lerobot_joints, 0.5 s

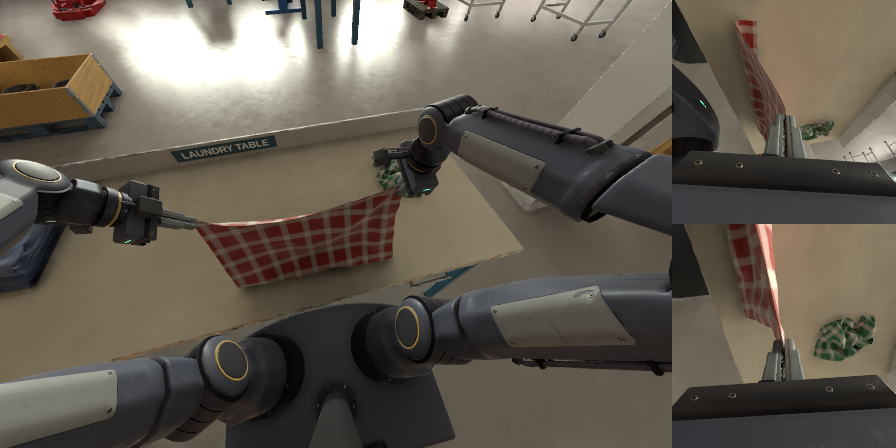R joints 12 -6 18 114 -22 61 -77, 374 -248 1143, 24 0 -97, 97 -1 24, 2. L joints 23 -3 5 109 16 67 60, 375 257 1142, 21 -50 -84, 97 -1 25, 2. Torso joints 570. Base. Head -12 57. Camera 40 -14 1570, 53 -11 -84, -20 -98 0
{"right_j1.pos": 11.6, "right_j2.pos": -6.4, "right_j3.pos": 18.1, "right_j4.pos": 113.9, "right_j5.pos": -21.7, "right_j6.pos": 61.4, "right_j7.pos": -77.0, "right_grip.pos": 2, "left_j1.pos": 23.0, "left_j2.pos": -3.4, "left_j3.pos": 5.0, "left_j4.pos": 109.0, "left_j5.pos": 15.6, "left_j6.pos": 66.7, "left_j7.pos": 60.3, "left_grip.pos": 2, "t1.pos": 569.9, "forward.pos": 0.0, "left.pos": 0.0, "turn_left.pos": 0.0, "pan.pos": -11.6, "tilt.pos": 57.4}

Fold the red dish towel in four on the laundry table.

{"right_j1.pos": 11.9, "right_j2.pos": 8.8, "right_j3.pos": 17.4, "right_j4.pos": 107.6, "right_j5.pos": -28.0, "right_j6.pos": 57.2, "right_j7.pos": -72.9, "right_grip.pos": 0, "left_j1.pos": 20.9, "left_j2.pos": 10.5, "left_j3.pos": 5.9, "left_j4.pos": 102.5, "left_j5.pos": 11.5, "left_j6.pos": 60.3, "left_j7.pos": 64.9, "left_grip.pos": 0, "t1.pos": 569.9, "forward.pos": 0.0, "left.pos": 0.2, "turn_left.pos": 0.0, "pan.pos": -11.6, "tilt.pos": 57.4}
